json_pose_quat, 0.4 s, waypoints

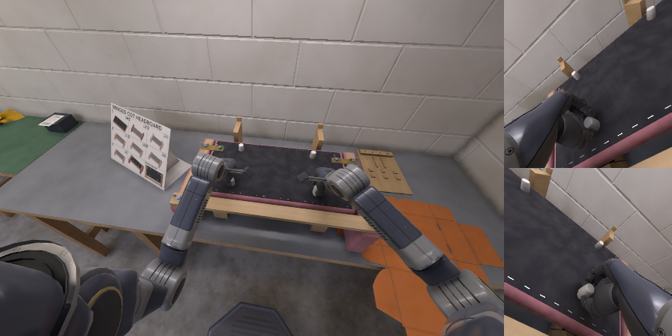R 532 -158 179, 4 0 -100, 100 -1 4, 13, tips 13 35 122, 24 63 126, 6 63 125, -10 43 56, -22 42 51. L 531 163 171, 3 0 -100, -100 -1 -3, 10, tips 13 -34 124, 26 -61 126, 4 -57 124, -10 -43 56, -22 -42 51. Base. Camera 101 13 739, 66 10 -74, 16 -99 0
{"right": {"position": [0.532, -0.158, 0.179], "rotation": [0.012, 0.709, 0.705, 0.013], "gripper": 0.013, "thumb": [0.013, 0.035, 0.122], "index": [0.024, 0.063, 0.126], "middle": [0.006, 0.063, 0.125], "ring": [-0.010, 0.043, 0.056], "little": [-0.022, 0.042, 0.051]}, "left": {"position": [0.531, 0.163, 0.171], "rotation": [0.010, -0.712, 0.703, -0.011], "gripper": 0.010, "thumb": [0.013, -0.034, 0.124], "index": [0.026, -0.061, 0.126], "middle": [0.004, -0.057, 0.124], "ring": [-0.010, -0.043, 0.056], "little": [-0.022, -0.042, 0.051]}, "base": [0.000, 0.000, 0.000]}

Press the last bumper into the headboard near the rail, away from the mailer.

{"right": {"position": [0.532, -0.158, 0.169], "rotation": [0.003, 0.709, 0.705, 0.002], "gripper": 0.000, "thumb": [0.019, 0.064, 0.110], "index": [0.020, 0.044, 0.119], "middle": [0.005, 0.044, 0.117], "little": [-0.021, 0.042, 0.051]}, "left": {"position": [0.532, 0.162, 0.165], "rotation": [0.000, -0.711, 0.703, 0.001], "gripper": 0.000, "thumb": [0.019, -0.065, 0.110], "index": [0.021, -0.043, 0.119], "middle": [0.005, -0.045, 0.118], "little": [-0.021, -0.042, 0.051]}}
